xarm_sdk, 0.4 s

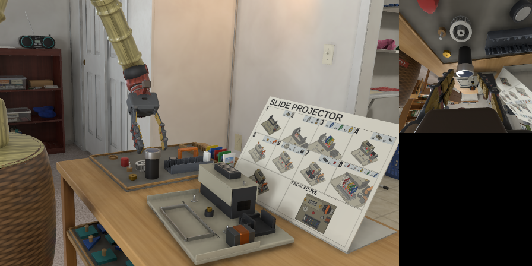R 513 2 109, -21 -68 -70, 96 -29 -1, 62. Base. Camera -126 -936 435, 64 73 -24, 76 -65 5
arm.set_servo_cartesian([512.9, 1.9, 109.2, -179.0, 45.4, 74.1])
arm.set_gripper_position(401)
base.move(0.0, 0.0, 0.0)

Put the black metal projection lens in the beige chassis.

arm.set_servo_cartesian([513.3, 2.7, 88.9, -179.3, 45.1, 73.6])
arm.set_gripper_position(144)
